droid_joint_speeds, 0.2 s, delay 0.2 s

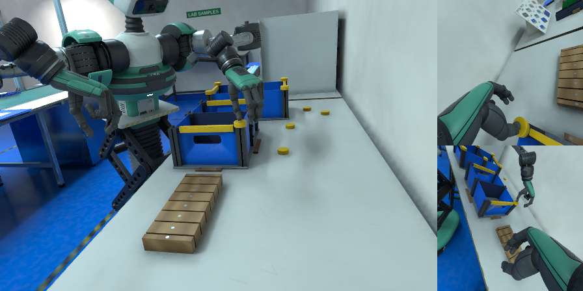R joints 109 87 -89 96 123 -81 -57, 444 -386 1009, 0 -1 -100, 38 92 -1, 21, tips 15 28 125, 24 64 126, 7 65 125, -10 40 66, -21 39 60. L joints 103 22 -92 94 55 -67 66, 579 -47 959, 9 -4 -99, -96 25 -10, 46, tips 14 -17 124, 24 -77 126, 6 -77 126, -10 -40 66, -21 -39 59. Torso joints 215. Base. Camera 1079 -660 1184, -66 66 -35, 73 68 -10

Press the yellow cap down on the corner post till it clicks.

[0.02, 0.05, 0.01, 0.08, -0.01, 0.00, 0.03, 0.77, 0.000, 0.000, 0.000, 0.000, 0.000, 0.000, 0.000, 0.000, 0.000, 0.000, 0.000, 0.000, 0.000, 0.000, 0.000, 0.12, 0.25, 0.16, 0.17, 0.27, -0.12, -0.21, 0.52, 0.001, -0.001, 0.005, 0.000, 0.000, 0.000, 0.000, 0.000, 0.000, 0.000, 0.000, 0.000, 0.000, 0.000, 0.000, 0.001, 0.000, 0.000, 0.00]
